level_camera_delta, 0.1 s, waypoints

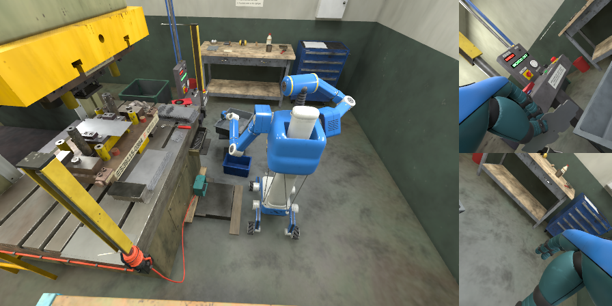R 640 821 1573, 0 100 0, 11 0 99, 96, tips 15 -12 123, 21 106 124, 4 106 125. L -61 1062 1576, -32 87 38, 50 49 -71, 0, tips 17 -41 124, 22 -52 125, 8 -51 125. Base. Camera 1336, 0 70 72, 100 0 0

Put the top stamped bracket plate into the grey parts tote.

R500500499500500500500 L527522549497511497500t502469484i497520489m497511494 B500500500
